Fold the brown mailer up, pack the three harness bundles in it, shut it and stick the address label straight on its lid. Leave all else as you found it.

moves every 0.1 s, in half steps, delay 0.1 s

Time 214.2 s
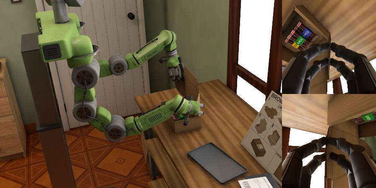C528 R550728638548553570416505554000t518491645i518503645m482506646r482494646e447717589 L534717703522597493547495588000t519507646i518495646m482494646r482507646e450683693

R488502508503520497500 L491500491500480496500
R488502508503520497500 L491502491499480494500
R486502509505520496500 L491502491499480494500
R486502509505520496500 L491502491497480495500
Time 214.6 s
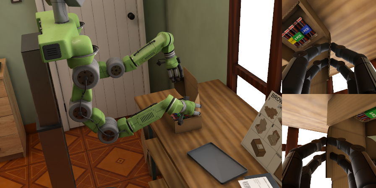C528 R548729639559550563425506566000t518491645i518504645m482506646r482494646e438719589 L533717702526597497533494594000t519507646i518495646m482494646r482507646e446685691

R489502510505520496500 L491502491497482495500
R489504510505520496500 L493502490499482494500e488518492
R489504510505520496500 L493502490499480494500e488518492
R489504510505518496500 L492502488497480495500
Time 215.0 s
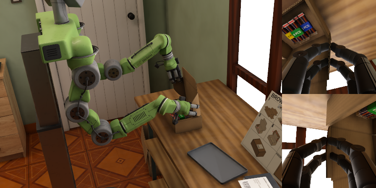C528 R547730640570546555436506577000t518491645i518504645m482506646r482494646e431721589 L532718700530595500519494598000t519507646i518495646m482494646r482507646e443688689

R491502509505518496500 L492500488497482495500
R492504510505520496500 L493502490497482495500
R490504511505520497500 L493502490499482494500
R490504511505520497500i500470480m500465476 L493502490499482494500
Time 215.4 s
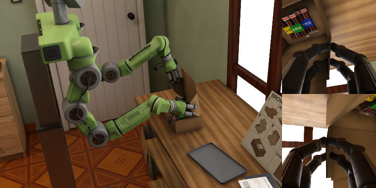C528 R545730641578543546448505585000t518491645i518504645m482506646r482494646e426722587 L531718699533594504504495600000t519507646i518495646m482495646r482507646e440690688

R492504510505518496500 L495502489497480495500
R492504510505518496500 L495502489497480493500
R492504510505520496500 L493504490497480493500t500474484i500533477m500535475r500466477
R491508513508526494500 L490506487498478490500
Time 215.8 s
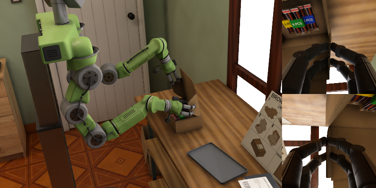C528 R544730643585539535461503592000t518491645i518504645m482506646r482494646e423722586 L530718697536593507489497599000t519507646i518495646m482495646r482507646e437692686

R487510515511530490500 L489508485496472486500
R486510517512530488500 L488508484494470483500
R488510517512530488500 L488508484496470482500
R490510511511522486500 L487510486498478481500
